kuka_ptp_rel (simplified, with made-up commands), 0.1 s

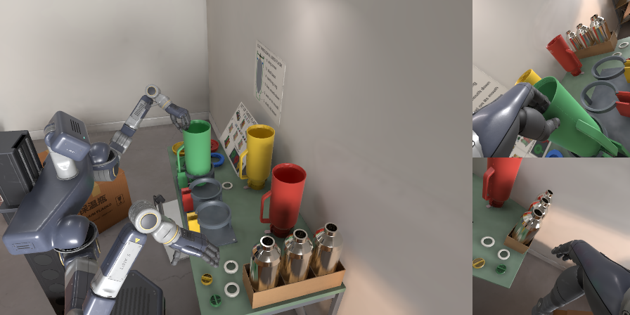R joints 72 100 -43 99 89 -103 29, 432 -323 990, 0 0 -100, 100 0 0, 96, tips 15 -12 123, 21 106 124, 4 106 125, -13 107 122, -28 104 102. L joints 83 83 -36 73 103 -100 -38, 420 483 963, 23 -14 -96, -80 53 -27, 0, tips 17 -37 123, 21 -52 125, 4 -47 123, -12 -47 122, -27 -52 109. Torso joints 341. Base. Camera 441 -943 1779, 14 81 -57, 99 -16 2

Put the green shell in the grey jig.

L: PTP_REL {A1 0.06, A2 -0.60, A3 -0.14, A4 0.32, A5 -0.30, A6 0.17, A7 -0.24}
